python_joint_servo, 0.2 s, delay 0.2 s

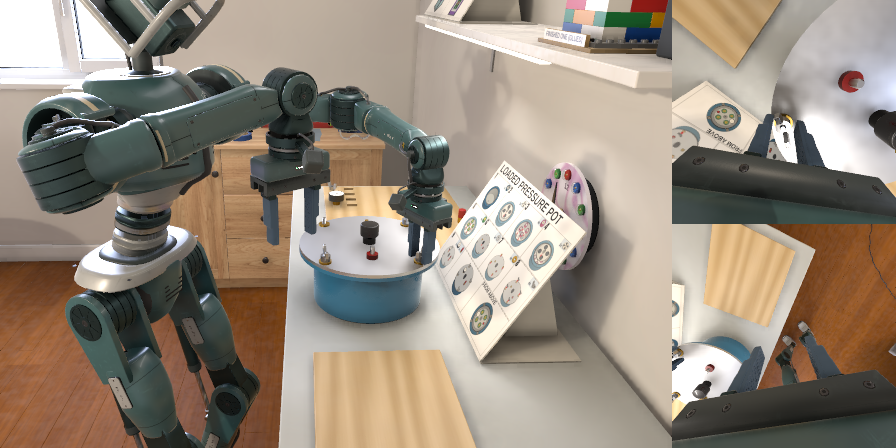R joints 103 46 -85 102 -77 102 88, 444 -202 294, 0 0 -100, -51 -86 0, 58. L joints 91 14 -96 58 -86 85 -82, 583 90 150, 0 0 -100, -80 60 1, 30. Torso joints 466. Base. Camera 787 -902 635, -33 86 -39, 93 37 1
right.servo_j([1.804, 0.809, -1.486, 1.786, -1.351, 1.782, 1.539])
right.gripper.move(0.058)
left.servo_j([1.584, 0.240, -1.684, 1.016, -1.503, 1.490, -1.439])
left.gripper.move(0.030)
torso.move(0.466)
base.move(0.000, 0.000, 0.000)

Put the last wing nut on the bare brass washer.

left.servo_j([1.590, 0.237, -1.683, 1.013, -1.499, 1.498, -1.447])
left.gripper.move(0.034)
